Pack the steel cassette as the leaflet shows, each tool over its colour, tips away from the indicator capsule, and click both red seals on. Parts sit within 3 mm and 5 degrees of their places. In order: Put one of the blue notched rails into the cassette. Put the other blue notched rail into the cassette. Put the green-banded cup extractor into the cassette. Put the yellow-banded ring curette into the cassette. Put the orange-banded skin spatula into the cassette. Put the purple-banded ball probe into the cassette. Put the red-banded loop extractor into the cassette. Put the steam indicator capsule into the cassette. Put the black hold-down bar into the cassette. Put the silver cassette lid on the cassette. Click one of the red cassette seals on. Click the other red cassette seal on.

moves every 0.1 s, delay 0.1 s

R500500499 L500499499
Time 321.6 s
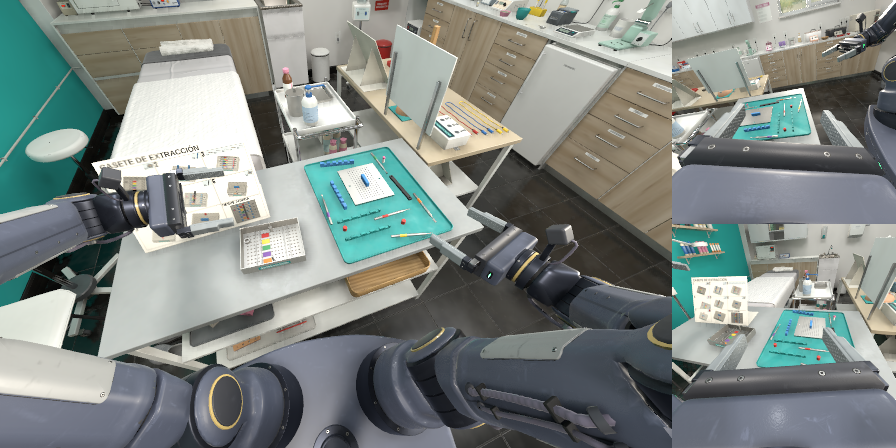C553 R560600326444521580581498558110e551531248 L444589336591516538533527410110e415536253 E492553

R500497499 L500497499
R501491499e500492500 L500491499e500492500
R501483499e501483501 L501483499e500483500
R501476499e500477500 L501475499e500477499
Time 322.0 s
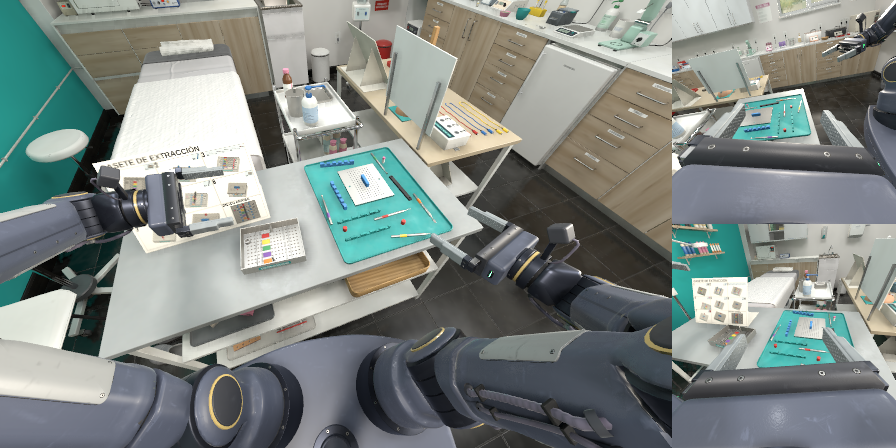C553 R560600326444521580581498558110e550532247 L444589335591516538533527410110e415538253 E492553

R500473499e496478497 L501473499e501477498
R500474499e497478497 L500474499e501477498
R500476499e499478499 L500476499e500478500
R500479500e501478501 L500479500e500479501
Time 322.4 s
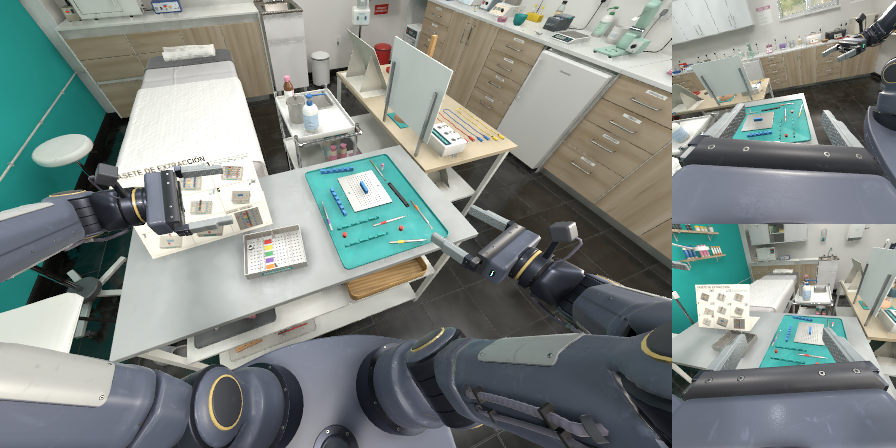C553 R560599326444521580581498558110e549532247 L444588335591516538533527410110e415537252 E492553

R500478500e500478501 L500478500e500479501
R500478499e501478501 L500478499e500478500
R500482499e504477503 L500482499e499478502
R500490499e507483504 L501490499e499484503
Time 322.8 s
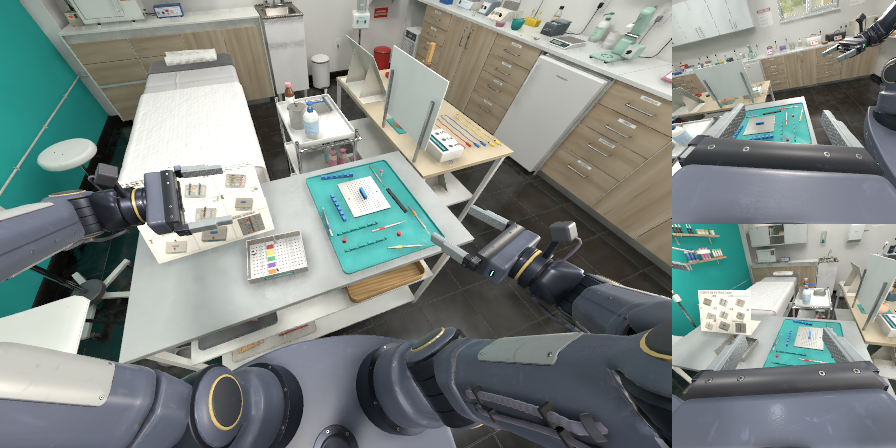C553 R560599326444521580581498558110e549532247 L444588335591516538533527410110e415537252 E492553

hold
hold
L500499499
hold
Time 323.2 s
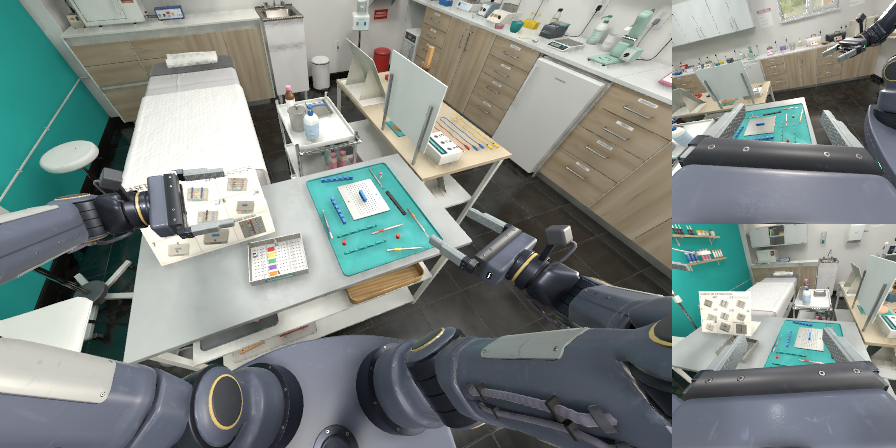C553 R560601326444521580581498558110e551531248 L444590336591516538533527410110e415536253 E492553

hold
B500498503
B501494512
B501488524
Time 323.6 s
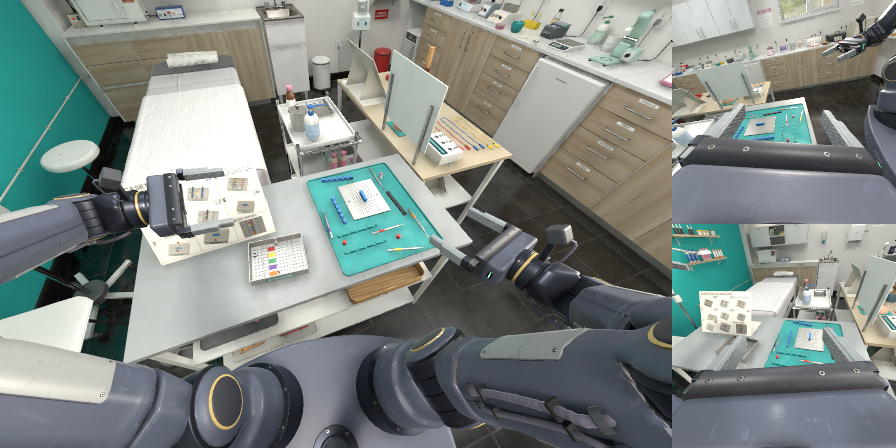C553 R560601326444521580581498558110e551531248 L444590336591516538533527410110e415536253 E492553

B502482537
B503475548
B504470558
B505466566
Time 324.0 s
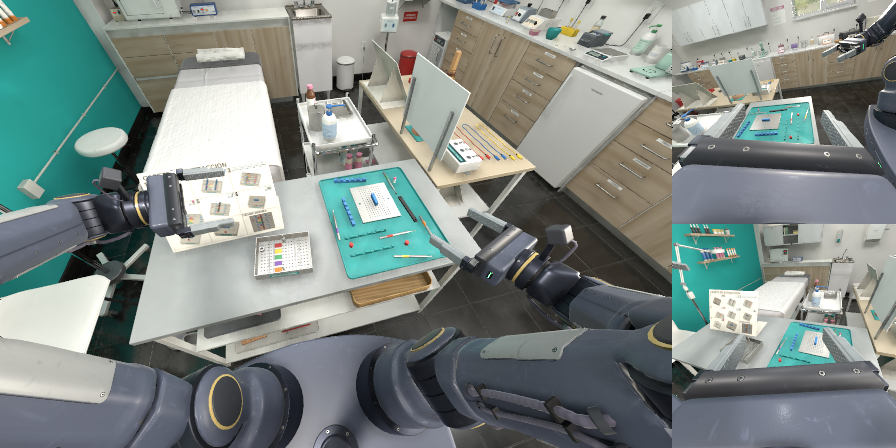C553 R560600326444521580581498558110e550531247 L444590336591515538533527410110e414536255 E492553

B505464573
B506461579
B507458583
B507458582
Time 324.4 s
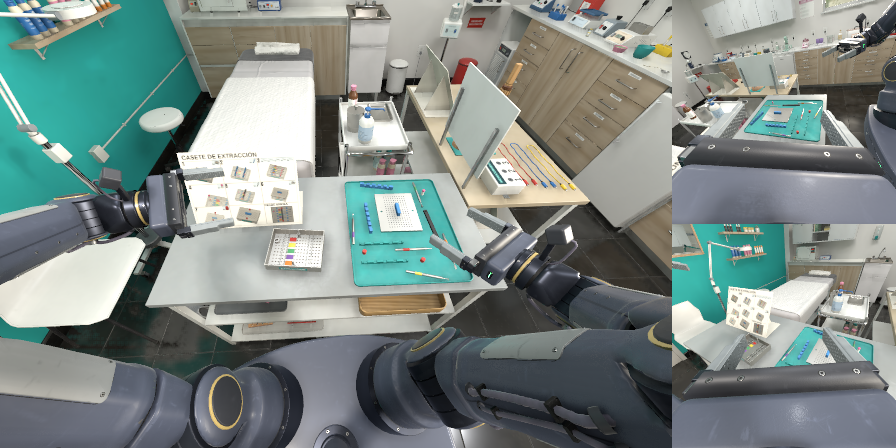C553 R560601327444521580581498558110e549531246 L444589336591516538533527410110e413536255 E492553

B506459582
B506461578
B506463575
B505466568
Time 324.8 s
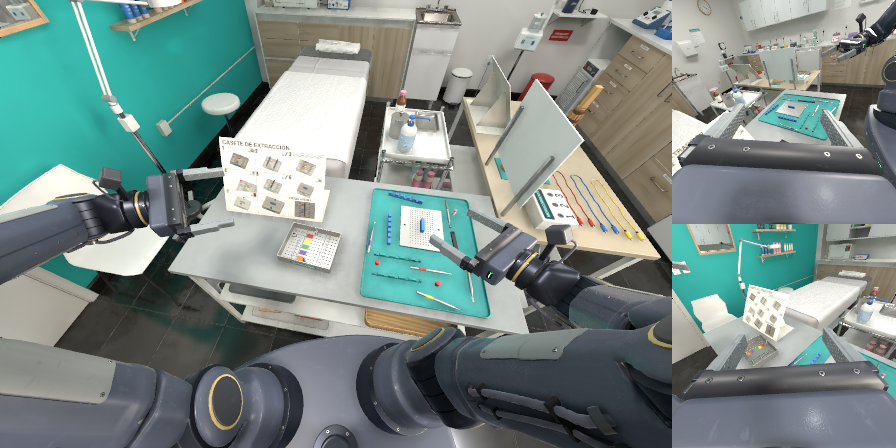C553 R560600327444521580581498558110e549531246 L444589336591515538533527410110e413536255 E492553

B504471557
B503475549
R500499499 B502481537
B501487526
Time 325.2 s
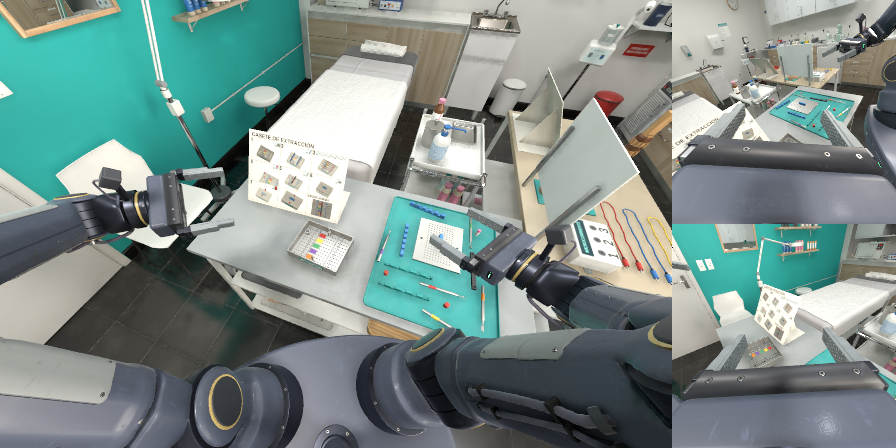C553 R560601326443521580581498558110e549531247 L444589335591516538533527410110e414536254 E492553

B501494513
hold
hold
hold
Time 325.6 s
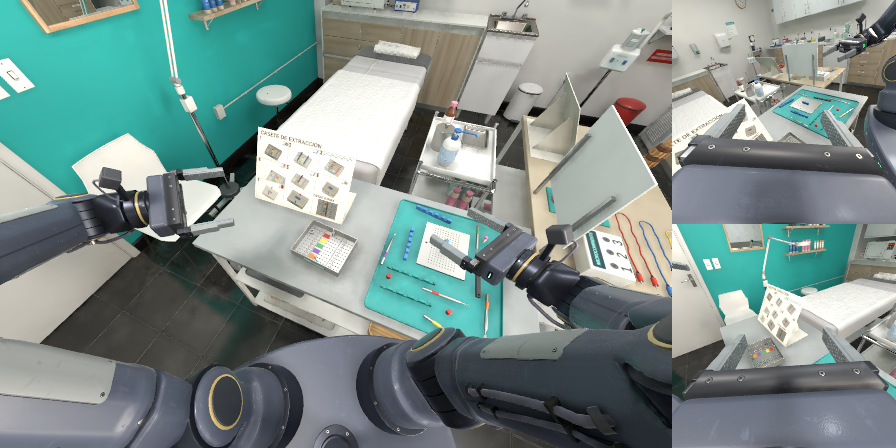C553 R560601326444521580581498558110e551531248 L444589335591516538533527410110e415536253 E492553

hold
hold
E488501
E462504
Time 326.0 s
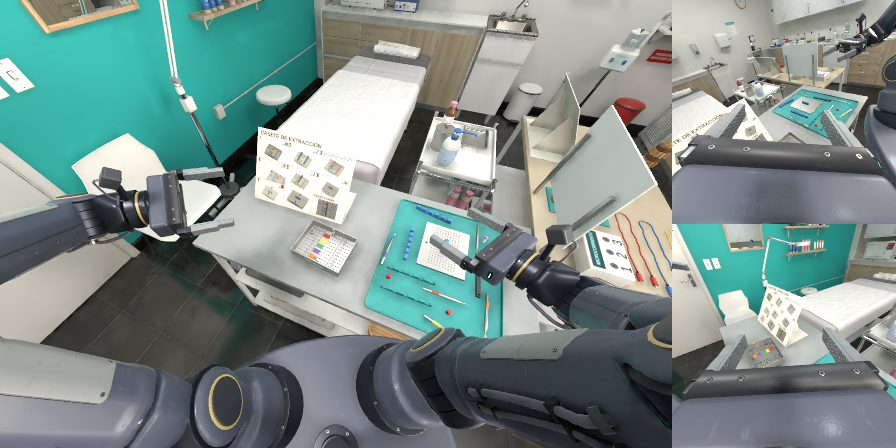C553 R560600326443521580581498558110e551531248 L444589335591516538533527410110e415536253 E492553

E433507
E413509
E417509
E441506
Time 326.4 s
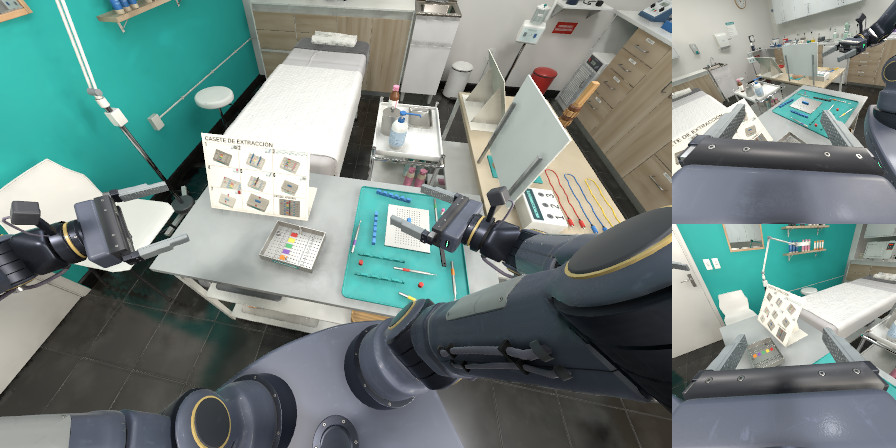C554 R533600339425521563564498577110e545530261 L419589318578516560555527421110e412536231 E477554

hold
hold
hold
hold
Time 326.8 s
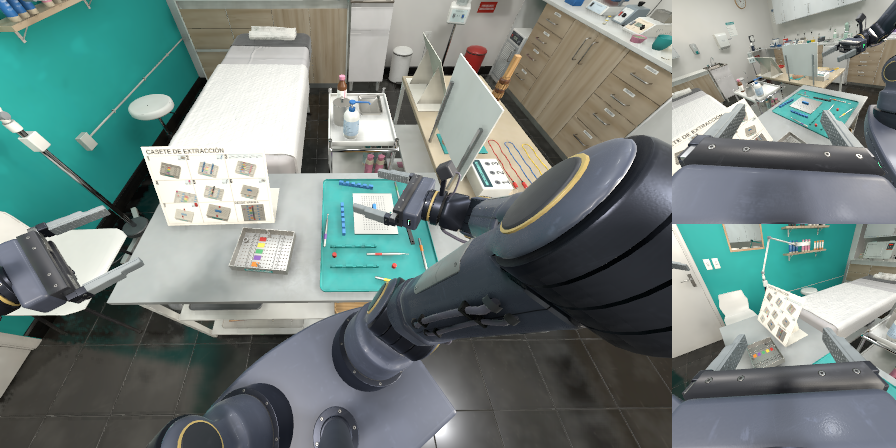C555 R516600343416521550551498586110e540530267 L407589305568516572567527431110e413536218 E469555

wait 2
R501505505498500496460
R501511511495499492460
R502517517492498487460
R503519520491498485500
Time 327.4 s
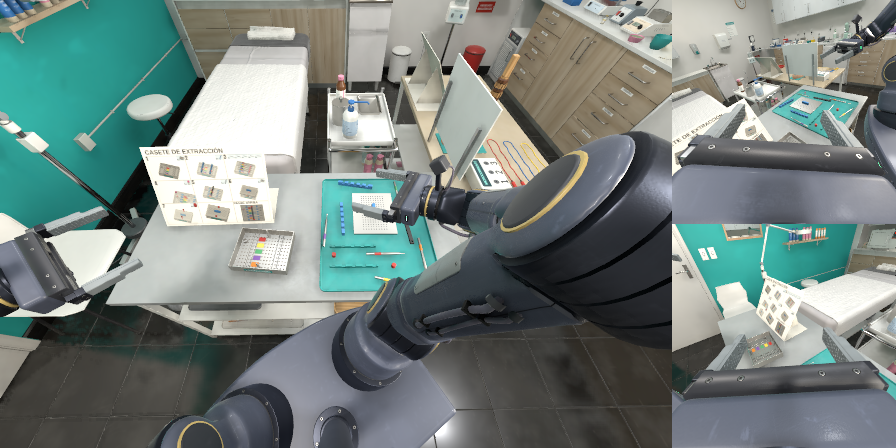C555 R516603346417529548550498587110e540530268 L406589304568516572567527431110e413536217 E468555

R503521521491498483500
R503522521490498482460
R504521521490498482460
R505520521491498483460
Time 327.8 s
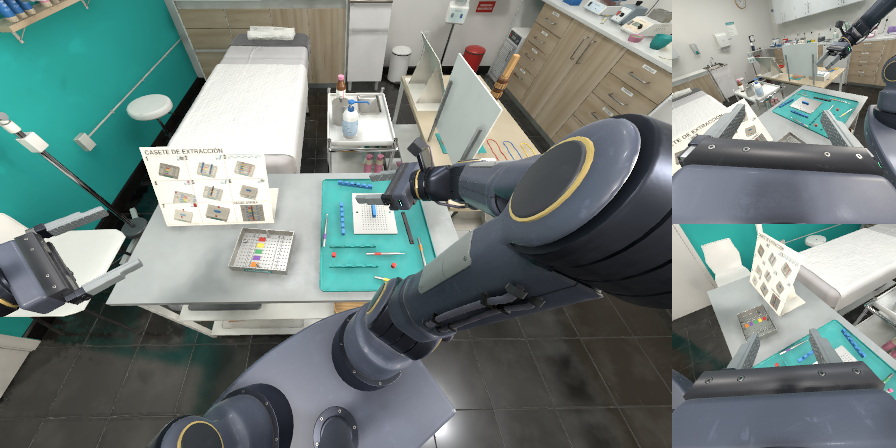C555 R517612355426554539546499589065e544530273 L406589304568516572567527431110e413536217 E468555

R505520521491498483471
R504521521491498482500
R504520520492498482500
R505519520492498483500
